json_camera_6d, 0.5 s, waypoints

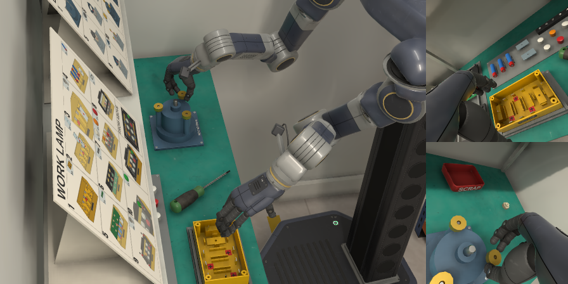R -88 -132 1930, -3 71 70, -78 -45 42, 28, tips 15 25 124, 23 70 125, 6 65 125, -10 42 57, -22 41 52. L 73 167 1551, -3 71 70, 96 -17 21, 96, tips 15 12 123, 21 -106 124, 4 -106 125, -13 -107 122, -28 -104 102. Base. Camera 2146, 3 -71 -70
{"right": {"position": [-0.088, -0.132, 1.930], "rotation": [-0.619, 0.538, -0.573, -0.785, -0.451, 0.425], "gripper": 0.028, "thumb": [0.015, 0.025, 0.124], "index": [0.023, 0.070, 0.125], "middle": [0.006, 0.065, 0.125], "ring": [-0.010, 0.042, 0.057], "little": [-0.022, 0.041, 0.052]}, "left": {"position": [0.073, 0.167, 1.551], "rotation": [-0.267, -0.685, 0.677, 0.963, -0.168, 0.210], "gripper": 0.096, "thumb": [0.015, 0.012, 0.123], "index": [0.021, -0.106, 0.124], "middle": [0.004, -0.106, 0.125], "ring": [-0.013, -0.107, 0.122], "little": [-0.028, -0.104, 0.102]}, "base": [0.000, 0.000, 0.000]}

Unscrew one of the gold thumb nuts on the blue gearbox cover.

{"right": {"position": [-0.091, -0.132, 1.931], "rotation": [-0.521, 0.588, -0.619, -0.853, -0.383, 0.354], "gripper": 0.004, "thumb": [0.017, 0.046, 0.117], "index": [0.023, 0.057, 0.122], "middle": [0.006, 0.053, 0.121], "ring": [-0.010, 0.040, 0.064], "little": [-0.021, 0.039, 0.058]}, "left": {"position": [0.073, 0.167, 1.552], "rotation": [-0.267, -0.685, 0.678, 0.963, -0.169, 0.210], "gripper": 0.096, "thumb": [0.015, 0.012, 0.123], "index": [0.021, -0.106, 0.124], "middle": [0.004, -0.106, 0.125], "ring": [-0.013, -0.107, 0.122], "little": [-0.028, -0.104, 0.102]}, "base": [0.000, 0.000, -0.001]}
